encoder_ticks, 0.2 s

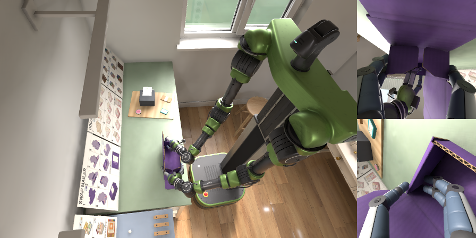R joints -40 7 59 -78 -96 -64, 468 -153 54, 32 -58 -75, -36 66 -66, 28, tips 0 -23 146, 12 23 147, -12 21 146. L joints -2 -2 69 -106 42 -30, 460 23 42, -7 -81 -58, 100 -8 -1, 118, tips 0 74 145, 12 -61 149, -12 -61 149. Torso joints 776. Base. Camera 591 452 1387, -15 -51 -85, -98 18 6
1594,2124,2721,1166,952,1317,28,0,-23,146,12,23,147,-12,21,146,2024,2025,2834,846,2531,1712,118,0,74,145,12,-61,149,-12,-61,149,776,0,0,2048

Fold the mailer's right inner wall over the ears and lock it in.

1599,2119,2734,1180,948,1337,13,0,-19,144,12,19,146,-12,21,147,2024,2025,2830,850,2530,1706,103,0,63,149,12,-48,151,-12,-54,150,776,0,0,2048
